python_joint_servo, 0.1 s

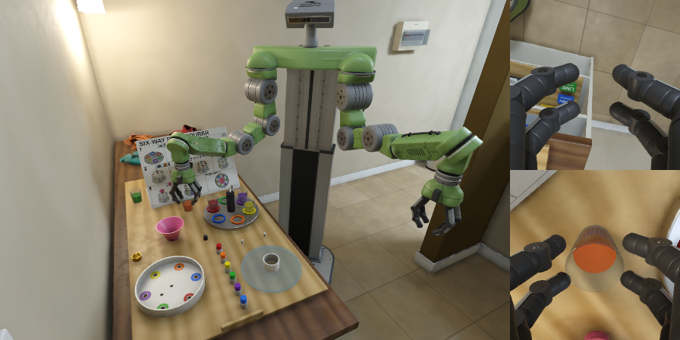R joints 28 -12 72 51 123 144 -8, 461 -395 68, 0 0 -100, -24 97 0, 45, tips 18 -31 146, 18 31 146, -18 31 147, -18 -31 146. L joints 34 15 84 15 61 -150 -96, 495 477 192, 0 0 -100, 55 84 0, 26, tips 19 21 146, 18 -21 146, -18 -21 146, -18 22 146. Torso joints 733. Base. Camera 1285 230 719, -83 -32 -46, -35 94 -1
right.servo_j([0.480, -0.211, 1.265, 0.887, 2.145, 2.513, -0.146])
right.gripper.move(0.045)
right.move_thumb(0.018, -0.031, 0.146)
right.move_index(0.018, 0.031, 0.146)
right.move_middle(-0.018, 0.031, 0.147)
right.move_ring(-0.018, -0.031, 0.146)
left.servo_j([0.595, 0.258, 1.459, 0.262, 1.072, -2.610, -1.676])
left.gripper.move(0.026)
left.move_thumb(0.019, 0.021, 0.146)
left.move_index(0.018, -0.021, 0.146)
left.move_middle(-0.018, -0.021, 0.146)
left.move_ring(-0.018, 0.022, 0.146)
torso.move(0.733)
base.move(0.000, 0.000, 0.000)

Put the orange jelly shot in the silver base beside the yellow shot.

right.servo_j([0.480, -0.210, 1.251, 0.896, 2.155, 2.501, -0.137])
left.move_thumb(0.019, 0.022, 0.146)
